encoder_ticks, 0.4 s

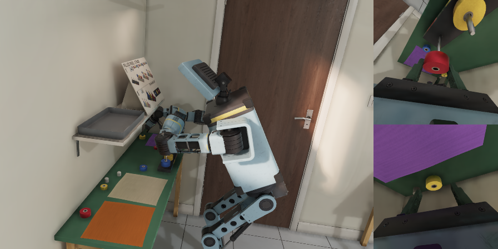R joints 77 50 -40 75 50 -68 21, 663 -472 54, 49 -7 -87, 14 99 0, 72. L joints 103 -9 -83 92 55 -74 37, 416 -235 138, 24 -48 -85, 88 47 -1, 57. Torso joints 369. Base. Camera 162 1384 804, 10 -94 -33, -99 -13 9
2920,2612,1596,2898,2619,1274,2287,72,3219,1943,1106,3091,2671,1212,2474,57,369,0,0,2048

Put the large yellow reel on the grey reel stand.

2920,2612,1596,2898,2619,1274,2287,72,3214,1946,1103,3091,2667,1215,2471,52,369,0,0,2048
